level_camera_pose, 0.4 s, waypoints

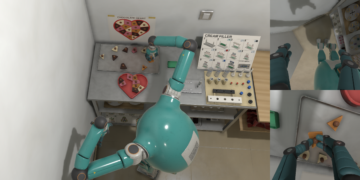R 132 1796 1157, 1 100 1, -97 1 -25, 6, tips 0 -13 145, 12 11 146, -12 11 146. L -187 1638 487, 0 100 0, 50 0 86, 126, tips 0 75 145, 12 -74 147, -12 -74 147. Base. Camera 2661, 0 90 44, 100 0 0
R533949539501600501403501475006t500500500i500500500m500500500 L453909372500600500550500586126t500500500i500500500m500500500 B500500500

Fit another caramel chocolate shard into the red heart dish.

R515946521501600501404500528000t500508497i500494497m500493498
